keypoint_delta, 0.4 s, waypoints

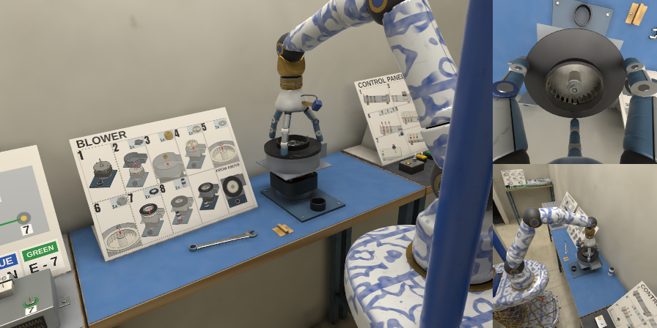R 105 358 989, -1 100 0, -99 -1 -16, 142, tips 0 -80 147, 72 41 146, -70 40 147. Base. Camera 1351, -3 39 92, 100 7 0

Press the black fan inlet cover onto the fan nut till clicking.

R500488499487501496515501504t500511500i490495500m509495500 B500500500
